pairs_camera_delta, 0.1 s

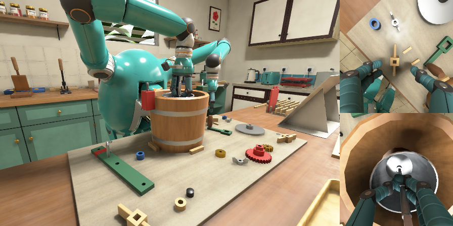R 41 -49 586, -4 96 27, -58 -24 78, 0, tips 0 -3 143, 12 3 145, -12 3 145. L 211 -28 837, 0 96 27, -8 27 -96, 60, tips 0 39 145, 12 -38 146, -12 -38 147. Base. Camera 296, 0 -96 -28

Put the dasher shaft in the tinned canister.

R: position x=+0 y=+8 z=+2 thumb thumb_x=+0 thumb_y=+4 thumb_z=-1 index index_x=+0 index_y=-4 index_z=-2 middle middle_x=+0 middle_y=-3 middle_z=-1 | L: position x=+0 y=+0 z=+0 grip=+1 thumb thumb_x=+0 thumb_y=+0 thumb_z=+0 index index_x=+0 index_y=+0 index_z=+0 middle middle_x=+0 middle_y=-1 middle_z=+0 | base forward=+0 left=+0 turn_left=+0.0
